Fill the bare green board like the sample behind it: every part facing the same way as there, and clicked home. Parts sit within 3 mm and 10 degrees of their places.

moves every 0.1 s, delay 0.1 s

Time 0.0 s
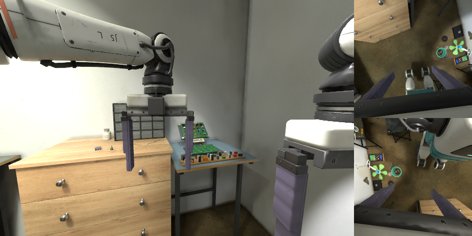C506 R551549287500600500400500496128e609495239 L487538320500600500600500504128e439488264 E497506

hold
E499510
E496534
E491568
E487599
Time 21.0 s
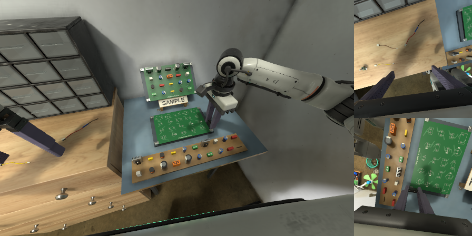C549 R529605335501600499486501599029e595547302 L401577283500600500599500514128e361534225 E492549

R458501529501551501500
R458503529501552500500
R458506529501552500500
R460508528502552500500
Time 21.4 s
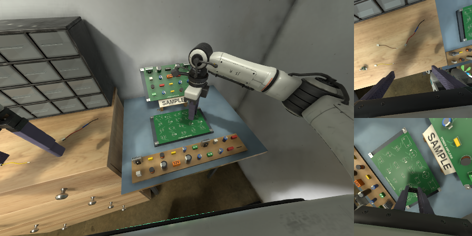C549 R511606348500600498560501580029e574548310 L401577283500600500599500514128e361534225 E492549

R465510525502552500500
R471511521502548500500
R481512514501530500500
R491511508
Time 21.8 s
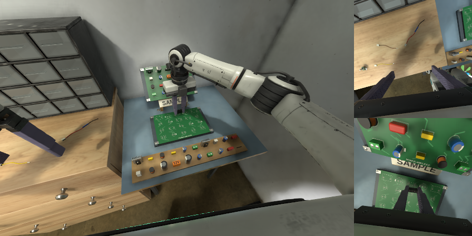C549 R498610356501600499596500528029e557549311 L402577283500600500599500514128e361534225 E492549

hold
R500502501501500501500
hold
hold
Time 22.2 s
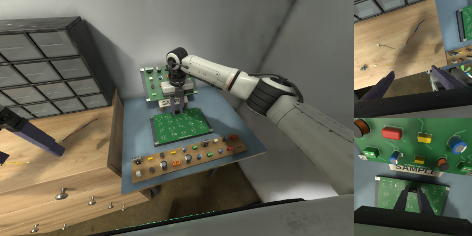C549 R497612357500600500596500527029e557550311 L401577283500600500599500514128e361534225 E492549

R500501500
R499503499
R499505499
R500505500
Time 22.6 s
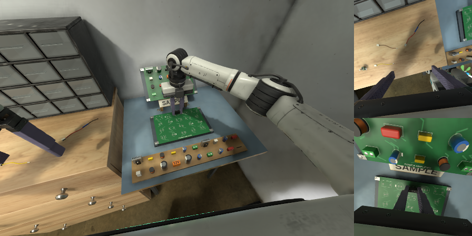C549 R497613357500600500596500527029e557550311 L401577283500600500599500514128e361534225 E492549

R500503501
hold
R500501500
hold
hold
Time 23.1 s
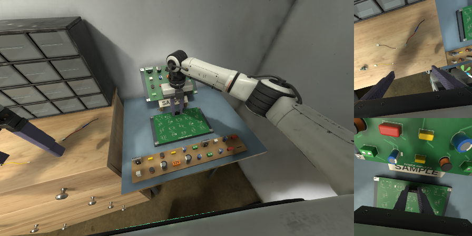C549 R497614357500600500596500527029e557551311 L401577283500600500599500514128e361534225 E492549

hold
R500506500
R500511500
R500512500
R500511500
R500504500
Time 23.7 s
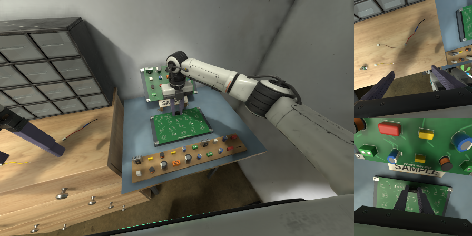C549 R497614358500600500596500527029e556551312 L401577283500600500599500514128e361535226 E492549

R500498500
R500497500
hold
hold
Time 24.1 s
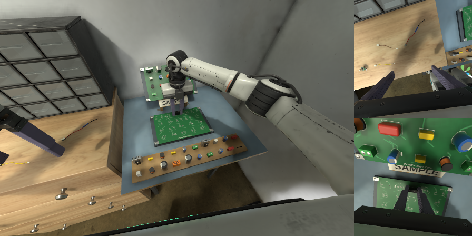C549 R497614357500600500596500527029e557550311 L401577283500600500599500514128e361534225 E492549

hold
R500497500500500500510
hold
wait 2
R500500500
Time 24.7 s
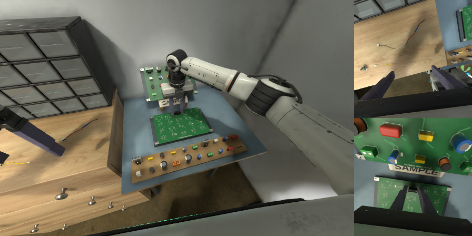C549 R497613357500600500596500527039e557550311 L401577283500600500599500514128e361535225 E492549

R500494499
R502486497
R509482487
R517483475500500500503
